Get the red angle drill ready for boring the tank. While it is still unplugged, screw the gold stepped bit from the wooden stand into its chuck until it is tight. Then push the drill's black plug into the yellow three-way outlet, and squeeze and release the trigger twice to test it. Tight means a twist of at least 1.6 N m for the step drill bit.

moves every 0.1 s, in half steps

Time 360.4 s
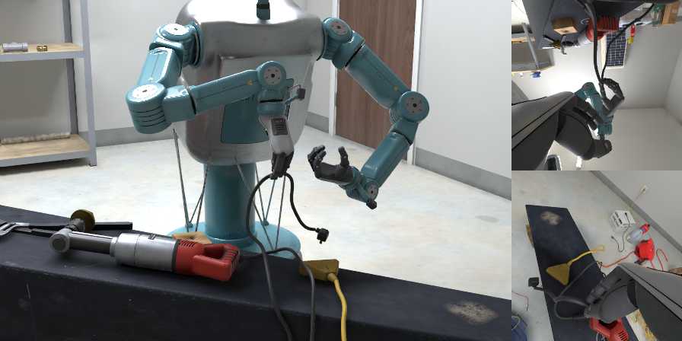C516 R513613658489591539526540412004t514532626i521550625m502552627e440574650 L546607681501421439599493510030t515476625i521430626m504431625e608596754

hold
hold
hold
hold
hold
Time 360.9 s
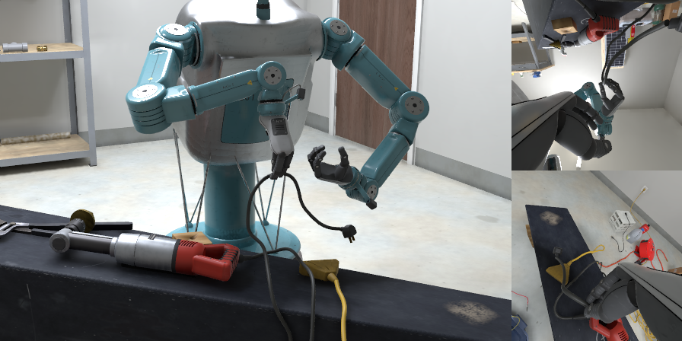C516 R513613658489591539526540412004t514532626i521550625m502552627e440574650 L546607681501421439599493510030t515476625i521430626m504431625e608596754

hold
hold
hold
hold
hold
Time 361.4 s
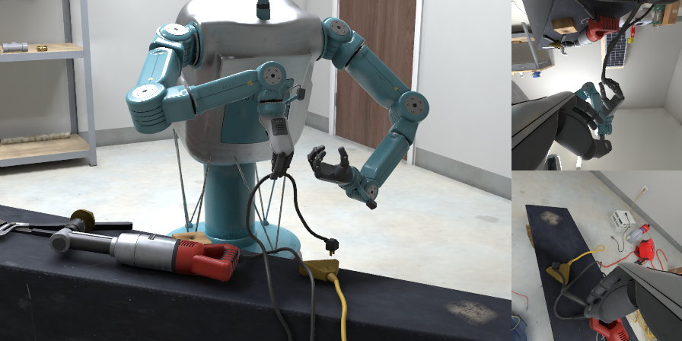C516 R513613658489591539526540412004t514532626i522550625m502552627e440574650 L546607681501421439599493510030t515476625i521430626m504431625e608596754

hold
hold
hold
hold
hold
